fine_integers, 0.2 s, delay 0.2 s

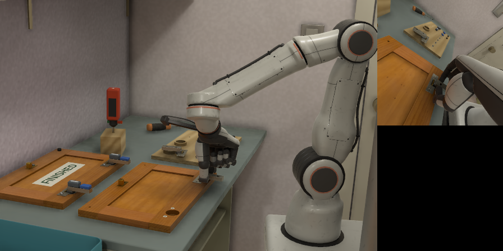R 356 -98 822, -1 -3 -100, -25 -97 3, 4, tips 25 48 154, 26 82 157, 9 64 89, -14 61 80, -31 59 72. Camera 274 1383 1391, 10 -96 -26, -99 -11 3
35585,-9812,82186,30869,-3962,-37,366,2544,4818,15440,2613,8199,15667,883,6430,8875,-1425,6060,7954,-3105,5903,7248

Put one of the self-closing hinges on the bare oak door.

35589,-9824,82186,30864,-3968,-36,531,2542,4714,15440,2612,8308,15672,886,6433,8864,-1477,6043,7965,-3048,5897,7258
